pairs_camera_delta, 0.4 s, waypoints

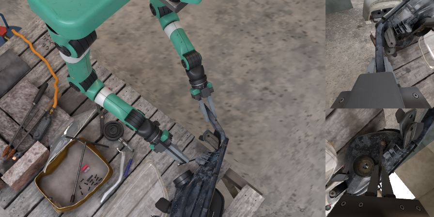R 80 192 1635, 73 62 29, 68 -58 -45, 8. L 188 34 1737, 33 88 33, -89 41 -22, 22. Base. Camera 2559, 1 -39 -92

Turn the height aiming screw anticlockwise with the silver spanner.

R: position x=+18 y=-14 z=-9 rotation rx=-9.0 ry=-10.1 rz=+0.0 grip=-8 | L: position x=+1 y=+0 z=+0 rotation rx=+0.3 ry=+0.9 rz=-0.6 grip=-9 | base forward=+0 left=+0 turn_left=+0.0
